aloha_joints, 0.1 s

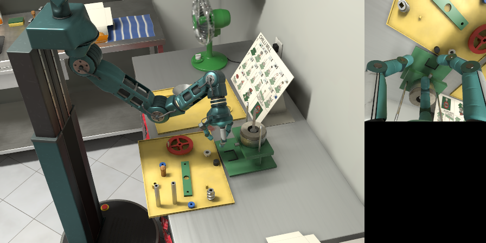R joints -2 43 90 -41 -111 -131, 580 -53 211, 1 0 -100, -34 94 0, 49, tips 0 -33 152, 29 17 153, -28 16 152. Torso joints 733. Base. Camera 651 -1309 1356, -13 75 -64, 99 13 -4
[-0.028, 0.746, 1.564, -0.715, -1.943, -2.279, 0.33, 0.000, -0.033, 0.152, 0.029, 0.017, 0.153, -0.028, 0.016, 0.152, 0.733, 0.000, 0.000, 0.000]

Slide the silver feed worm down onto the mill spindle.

[0.024, 0.697, 1.562, -0.746, -1.965, -2.183, 0.25, 0.000, -0.031, 0.151, 0.027, 0.016, 0.152, -0.026, 0.015, 0.151, 0.733, 0.000, 0.000, 0.000]
